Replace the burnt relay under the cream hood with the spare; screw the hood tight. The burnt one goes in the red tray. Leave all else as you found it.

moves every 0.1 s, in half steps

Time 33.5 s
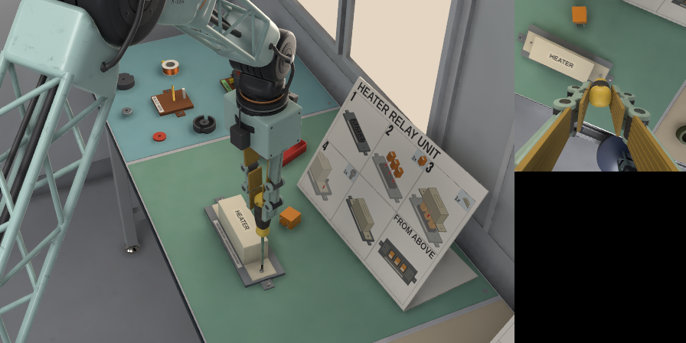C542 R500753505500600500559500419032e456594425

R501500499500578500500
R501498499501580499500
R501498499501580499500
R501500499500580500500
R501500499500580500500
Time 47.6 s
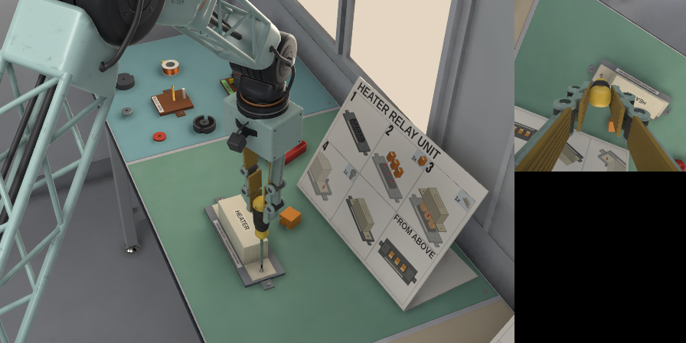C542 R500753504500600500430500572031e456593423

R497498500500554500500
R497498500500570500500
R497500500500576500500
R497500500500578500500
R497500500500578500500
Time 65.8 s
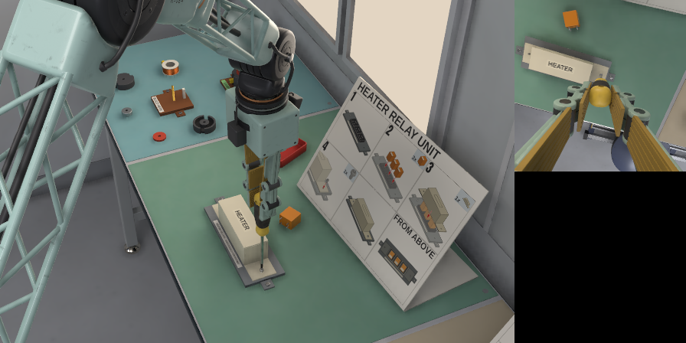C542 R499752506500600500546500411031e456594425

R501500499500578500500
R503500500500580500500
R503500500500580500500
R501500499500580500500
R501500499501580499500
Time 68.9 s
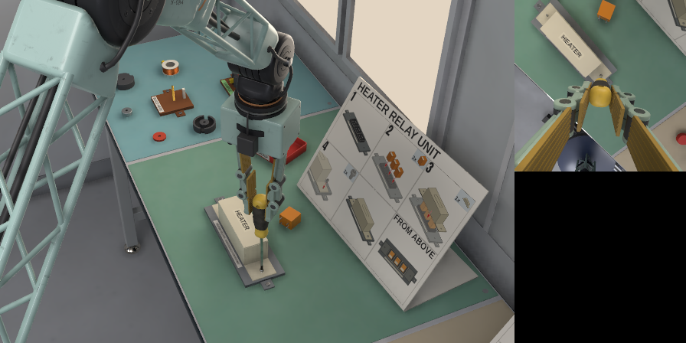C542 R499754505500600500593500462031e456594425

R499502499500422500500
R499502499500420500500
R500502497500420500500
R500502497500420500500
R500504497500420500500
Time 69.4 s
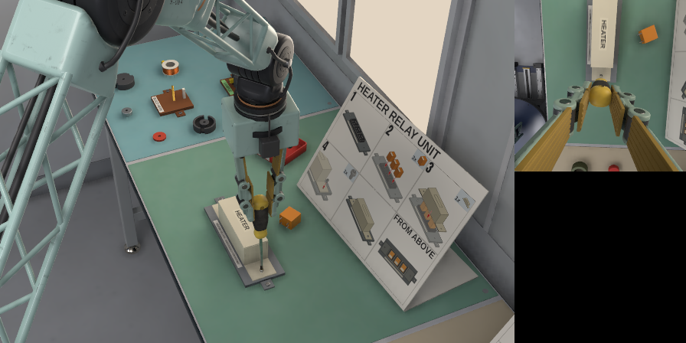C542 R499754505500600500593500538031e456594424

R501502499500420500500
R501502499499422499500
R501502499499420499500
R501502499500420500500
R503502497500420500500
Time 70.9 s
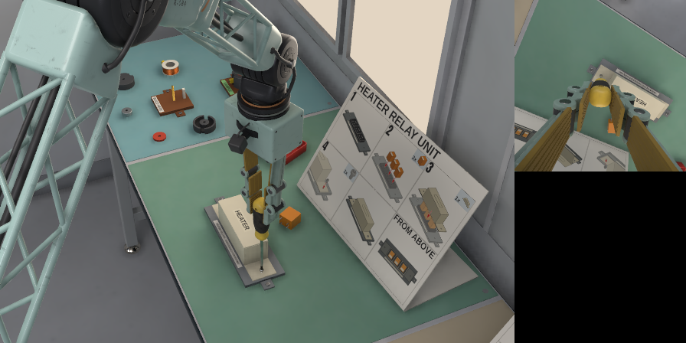C542 R500754504500600500429500570031e456594424

hold
R500498500
R500490500
R500468500
R499444504500500497500
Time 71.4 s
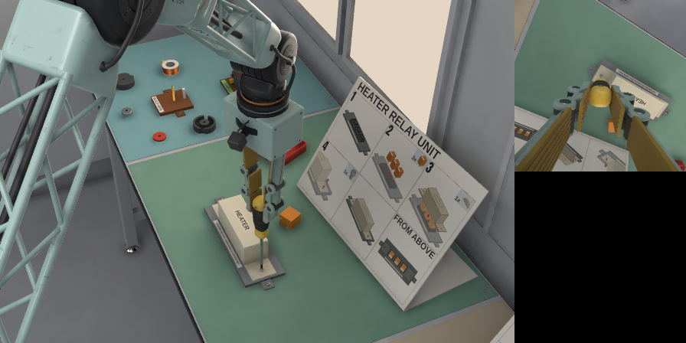C542 R500751504500600500429500571031e456593423

R488424517499502493500
R475422532497504489500
R457448556495506480500
R441478574495508472500
R431502584495510466500
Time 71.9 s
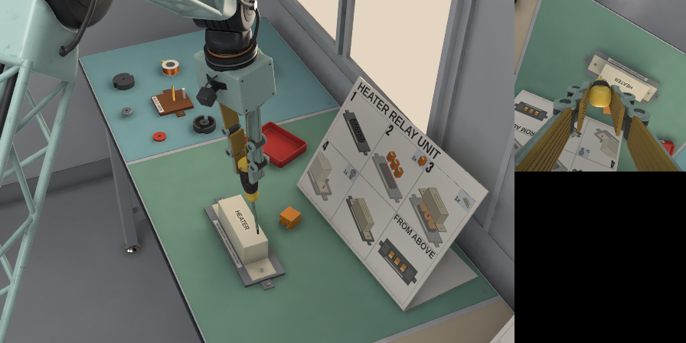C542 R491736515513599497433511574031e442589425

R429510582501512463500
R431518581506512463500
R429526577512510463500
R428532575515510463500
R429540574520510464500
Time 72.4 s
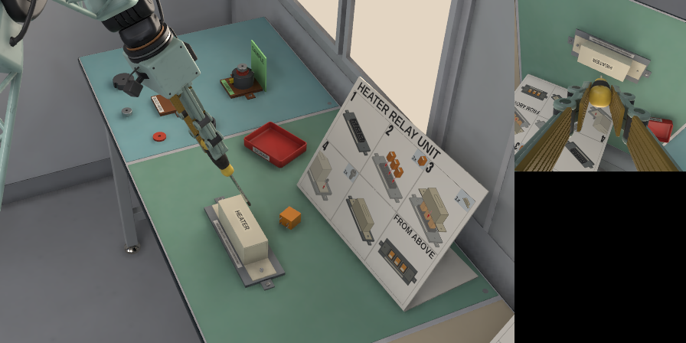C542 R472741537544590498449527582031e420599441

R432548571523508464500
R435556568527506465500
R441562566530504468500
R447568563533504471500
R451572559536502477500
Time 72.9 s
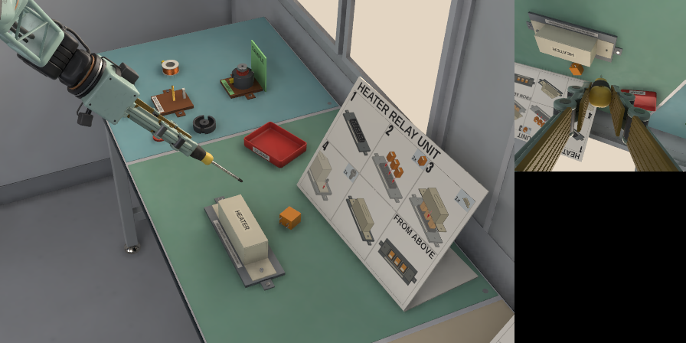C542 R456756555569571512464519591031e399616457

R458574554537498481500
R470578543533496485500
R480580531526496492500
R486572517516496496500
R487560504
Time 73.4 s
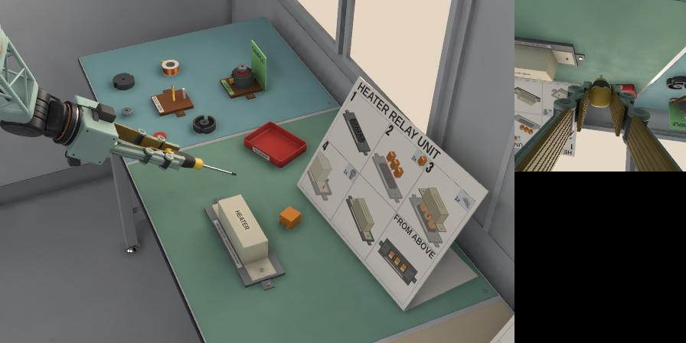C542 R448776566577557528465501594031e390635468

R485554496
R480558491
R478560491
R482562493
R487552496
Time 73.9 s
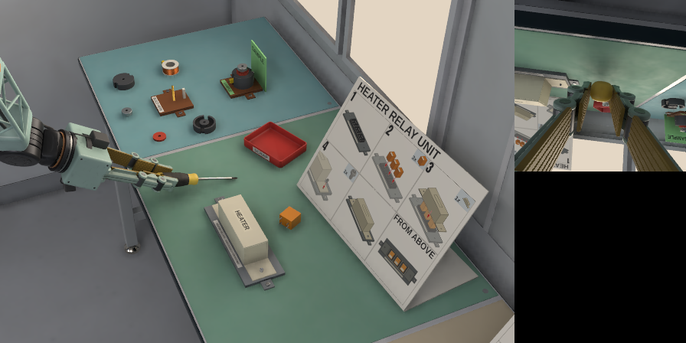C542 R443791564577556530464500593032e385646473

R493542496
R497526497
R499516499
R499508499499500504500
hold
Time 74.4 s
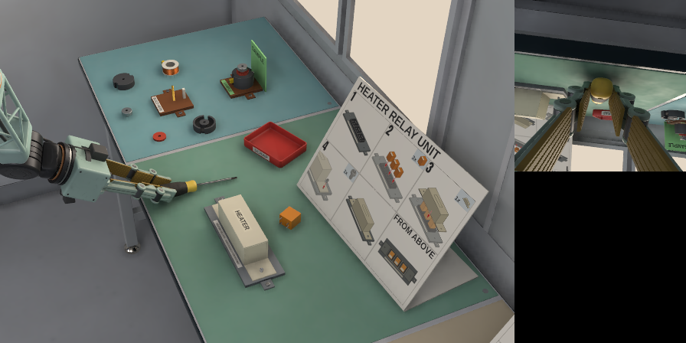C542 R442798563577556530464500593031e384651475

R500504500
R500502500499500504500
R500504500500500503519
hold
hold
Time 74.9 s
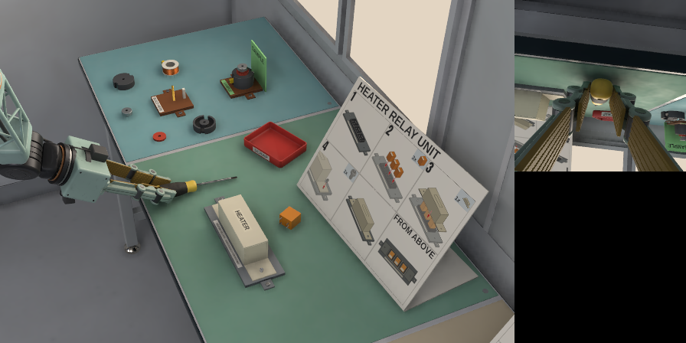C542 R442798563577556530464500593039e384651475

hold
R500498500499500501500
hold
hold
hold
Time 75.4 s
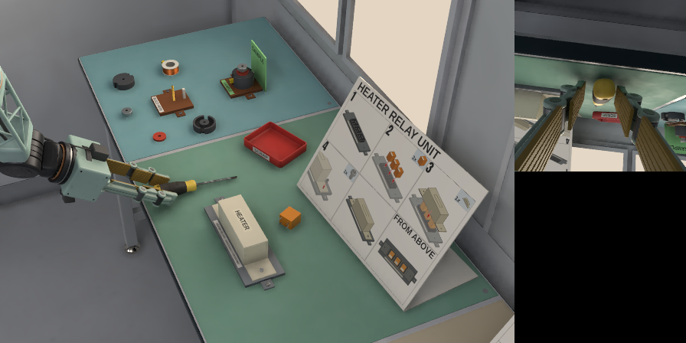C542 R442798563577557529464500593050e385651475

R500488500
R497472500
R493448496
R494434491500502503503
R516432471500514511500
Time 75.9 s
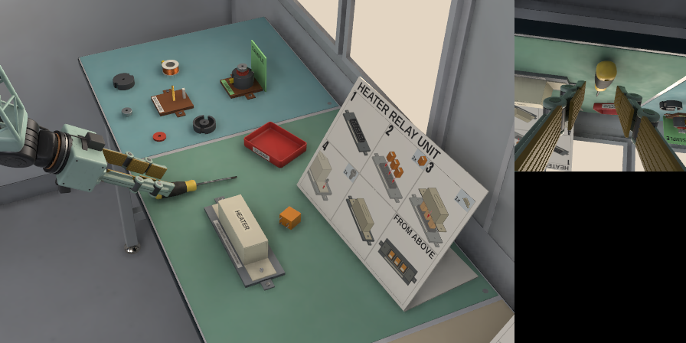C542 R441788563576557530464499593050e384642471

R543446447500526520505
R562460432500534525500
R565468426500538528503
R566474425501540530500
R569476422504542530500
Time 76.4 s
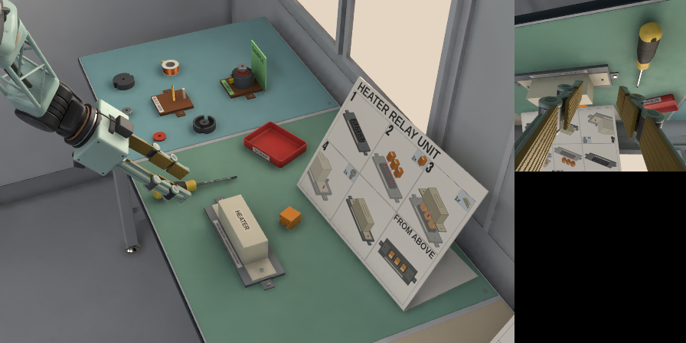C542 R456777545567573511493492599058e400623462

R569478422505542531500
R568480423504542533505
R571484423505544531500
R571486423507544533503
R569488422509544533500
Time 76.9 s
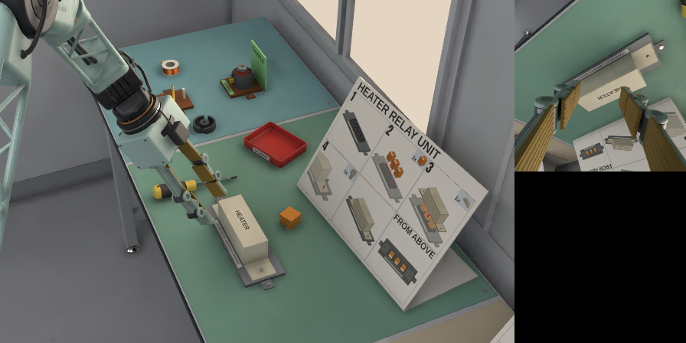C542 R474772524546589495534488593066e423609450

R571490421511546531503
R571496423509546530500
R569498422509548530503
R569500422512548527500
R569502422512548527503
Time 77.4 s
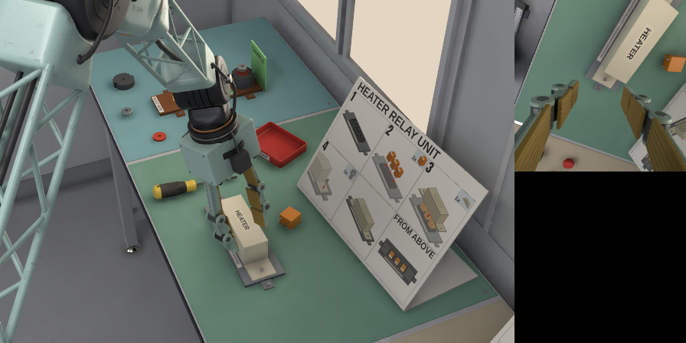C542 R493770503518598493572491569072e447600435

R568506426512546524500
R563506433512542521500
R545506451510532516500
R529504469504520510500
R512502486
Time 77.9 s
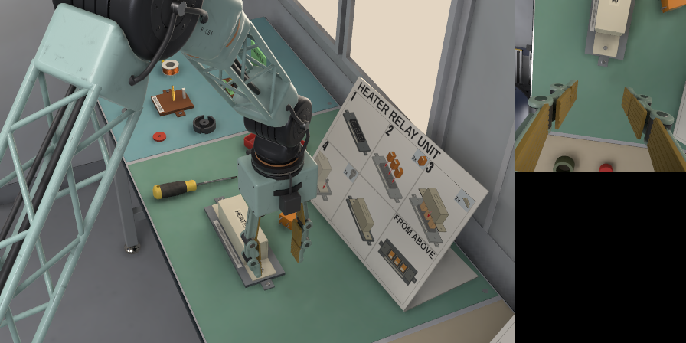C542 R507771487500600500592500540075e465597422

R504500496500502500500
R500500500
R500500500499500499500
hold
hold
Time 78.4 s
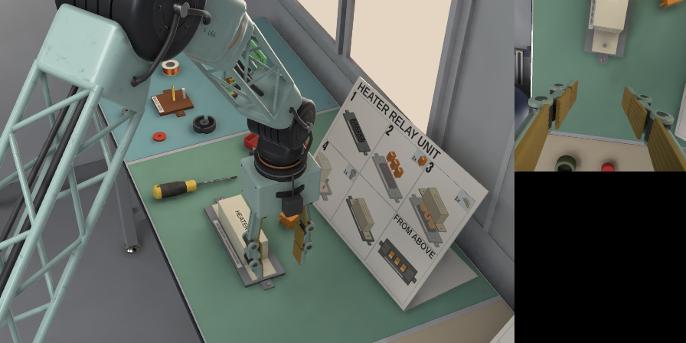C542 R507772487500600500592500539075e465597422

B501500500
B508500500
B520500500
B534501500
B546501500
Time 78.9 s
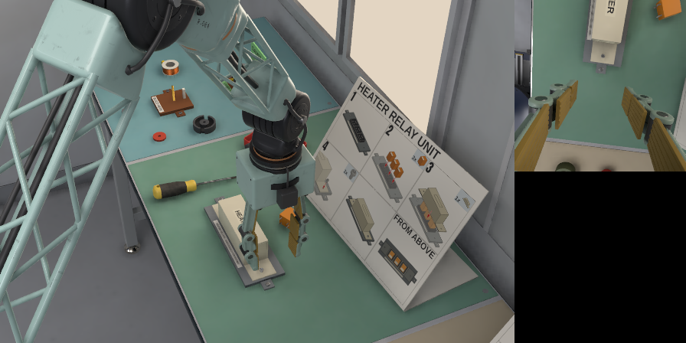C542 R504772494500600501592500539075e462597429

B553500500
B555500500
B552501500
B546501500
B536500500
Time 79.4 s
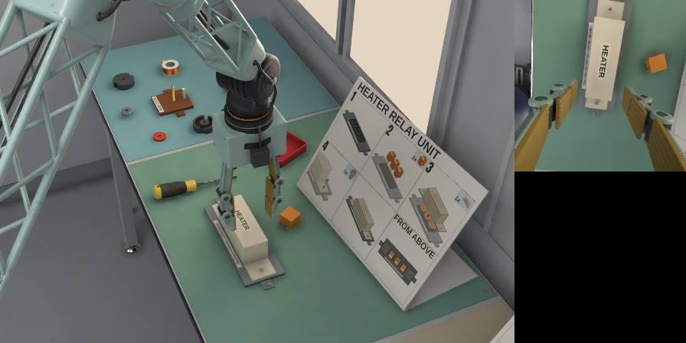C542 R493772520500600500592500539075e451597456

B523500500
B509500500
hold
hold
hold
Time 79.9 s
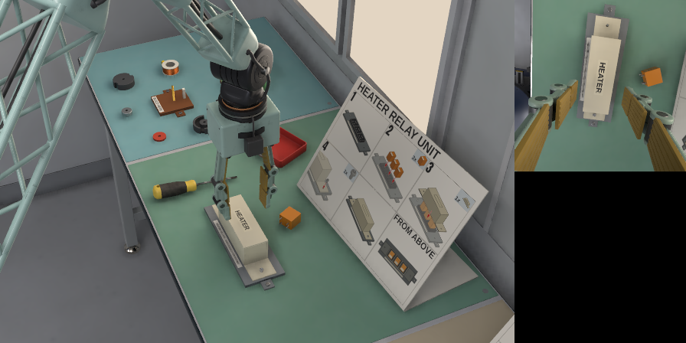C542 R491771526500600500592500539075e449597461

hold
hold
R499512501
R499528501
R499548504
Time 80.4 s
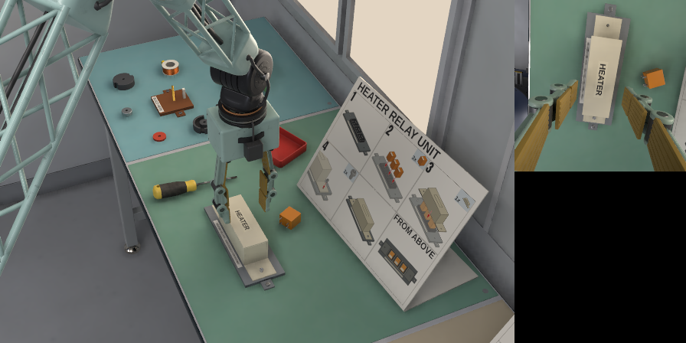C542 R491776526500600500592500539075e450599463

R499560504
R500558503
R500548500
R500530500
R500520500
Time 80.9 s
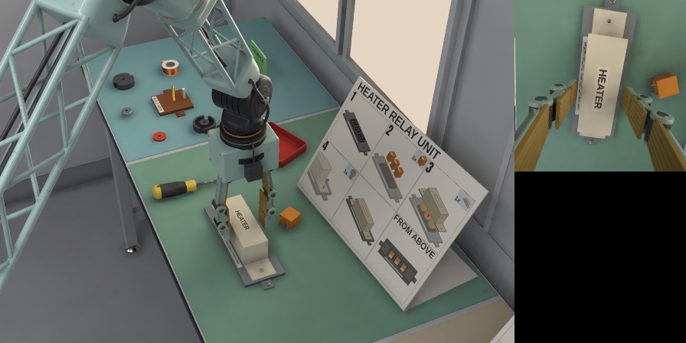C542 R491789527500600500592500539075e453607469

hold
hold
R500500500
hold
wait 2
R500500500500500500460
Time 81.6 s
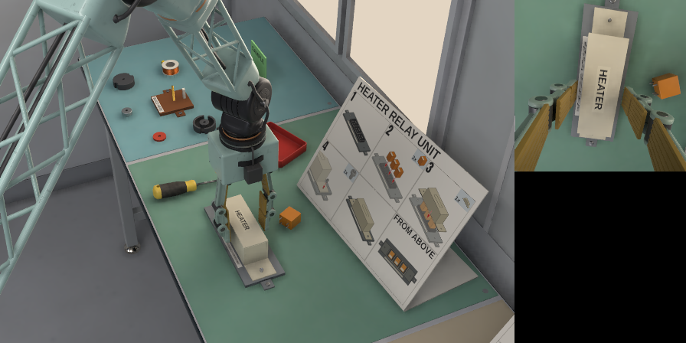C542 R490789526500600500592500539075e454608470

R500500500500500500460
R500500500500500500460
R500500500500500500460
R500500500500500500460
R500500500500500500490
R500496500500500500490
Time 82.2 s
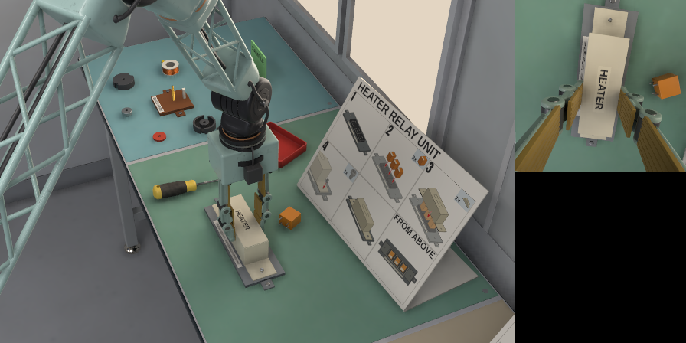C542 R490789526500600500592500539053e454608470

R500492500500500500490
R500488500
R500488500
R500490500
hold
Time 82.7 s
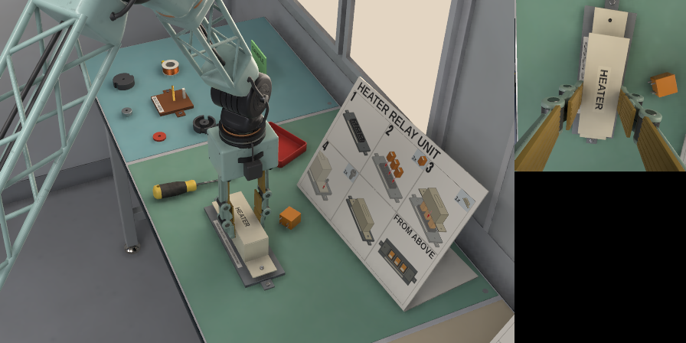C542 R490787526500600500592500539053e453606468

hold
hold
hold
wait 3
R500488500
R500472500
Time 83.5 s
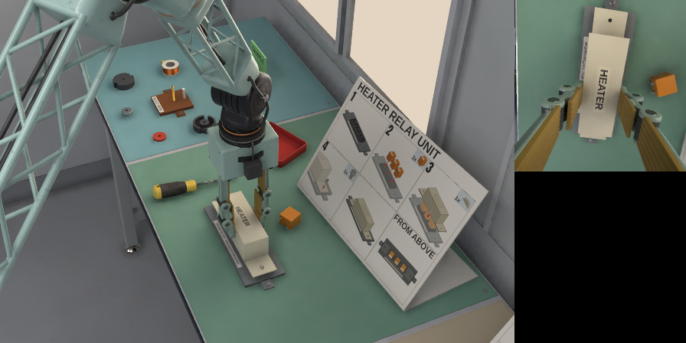C542 R490786526500600500592500539053e453606468

R500448500
R494432497
R469438485
R440460475
R417482466
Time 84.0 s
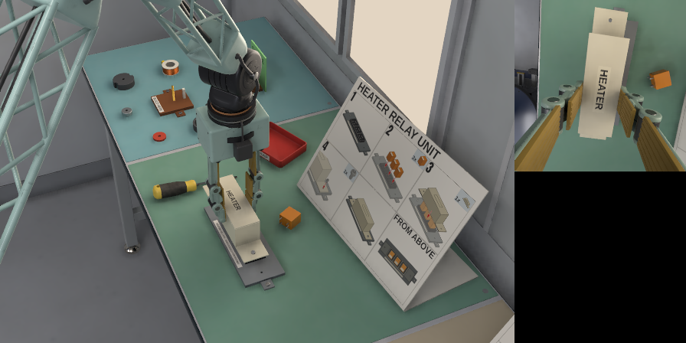C542 R484772523501600501592499539053e445594461

R409496460
R417520463
R433544471
R462566484497500503500
R489578494
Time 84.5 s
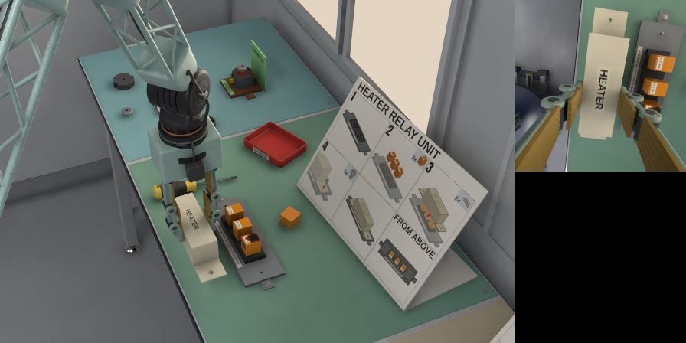C542 R464780515502600500592498539053e436592463

R500568500
R500544500
R500520500
R501510499
R500502500
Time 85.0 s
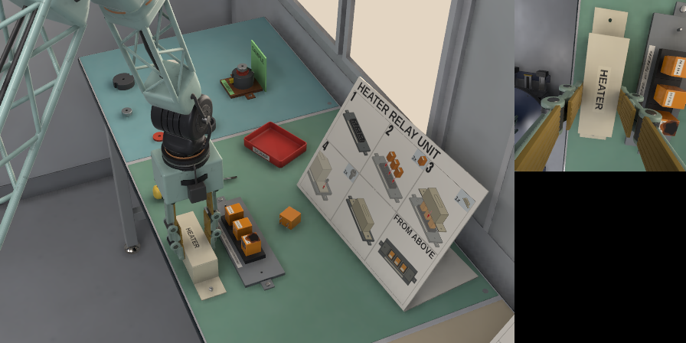C542 R464791515501600500592499539053e440600470

R500500500
hold
hold
R500500500500500500520
hold
hold
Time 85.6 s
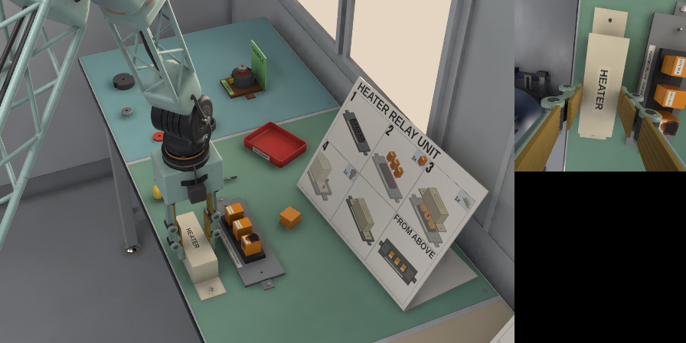C542 R464791515501600500592499539056e440600470

hold
hold
hold
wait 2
R500488500
R500472500
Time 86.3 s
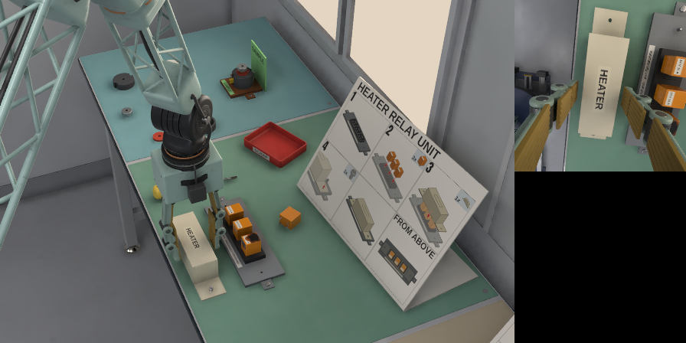C542 R464790515501600500592499539074e440599469

R503446500
R511434500500500500493
R545450504
R583480508499500501485
R606502512
